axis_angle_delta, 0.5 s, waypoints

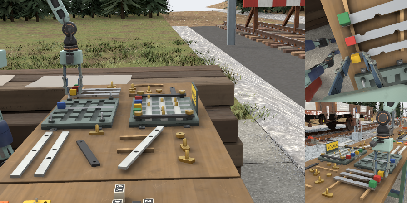R 455 69 48, 0 -1 -100, 99 11 0, 48. Base. Camera 1030 -1770 439, -11 97 -24, 99 10 -2

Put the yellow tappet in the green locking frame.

position: 0.0 0.0 0.0; gripper: 2.0
